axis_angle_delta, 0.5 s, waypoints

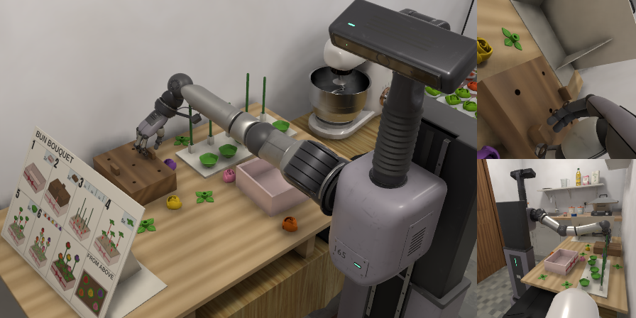R 124 -714 210, 0 -19 -98, 100 1 0, 26, tips 13 20 105, 20 58 105, 5 59 105, -8 34 56. Base. Camera 804 457 1167, -52 -61 -59, -77 64 2

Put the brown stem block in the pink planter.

position: 0.0 0.1 -1.9; rotation: -0.14 0.84 -0.53 0.6; gripper: 0.8; thumb: 0.0 0.9 0.0; index: 0.0 -1.1 0.0; middle: 0.0 -1.0 0.0; ring: 0.0 0.0 -0.1
base: 0.0 0.0 0.0
